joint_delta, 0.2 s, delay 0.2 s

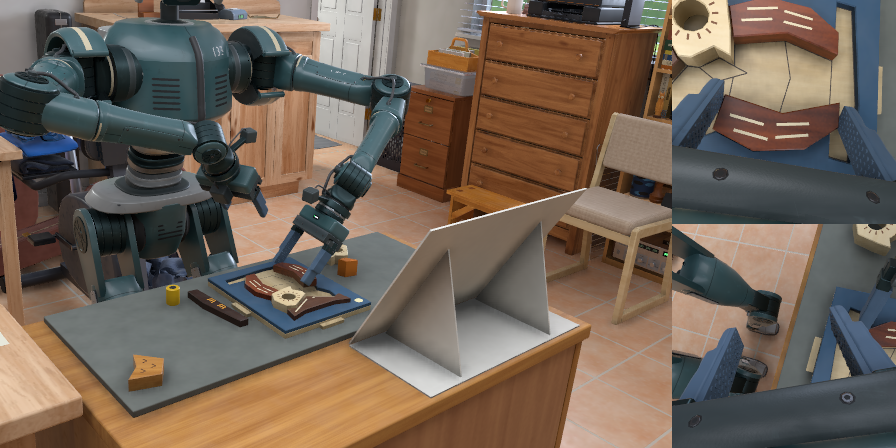R joints 93 37 -107 118 -63 45 -52, 315 5 149, -29 58 -76, 90 44 0, 73. L joints 83 37 -110 96 -66 39 -55, 439 39 53, -6 -61 -79, -99 10 0, 95. Torso joints 421. Base. Camera 1456 -781 633, -69 63 -35, 65 76 7

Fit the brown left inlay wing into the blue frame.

R499500500499501501499500 L482493501483500497485490
